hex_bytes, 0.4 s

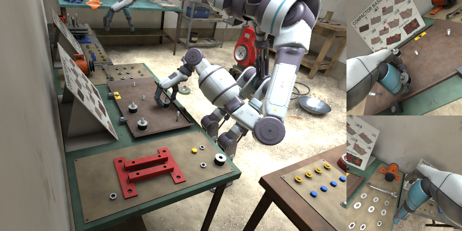R -271 350 1341, 0 100 0, -95 0 -31, 119, tips 21 -14 152, 30 130 154, 6 130 155. L 33 573 941, 1 100 0, 90 -1 44, 33, tips 22 -31 153, 34 -84 154, 9 -85 154. Base. Camera 608, 7 57 82, 99 -12 0

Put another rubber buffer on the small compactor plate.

800800800800800800000800800800800800800800800800802800809800800800ADC7EF89D81C80979880D8007A0815800800800
